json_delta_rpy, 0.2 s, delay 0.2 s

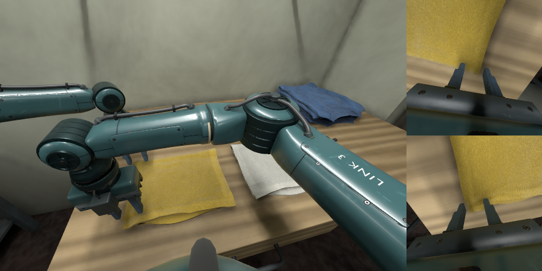R 289 175 824, 2 -8 -100, 23 -97 8, 39. L 454 211 823, 0 -6 -100, -23 97 -6, 40. Base. Head 0 38. Camera 116 0 1181, 79 0 -62, 0 -100 0

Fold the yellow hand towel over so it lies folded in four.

{"right": {"position": {"x": -0.8, "y": 1.3, "z": -5.6}}, "left": {"position": {"x": -0.6, "y": -0.9, "z": -6.9}, "rotation": {"roll": 0.0, "pitch": -0.4, "yaw": 0.0}}}
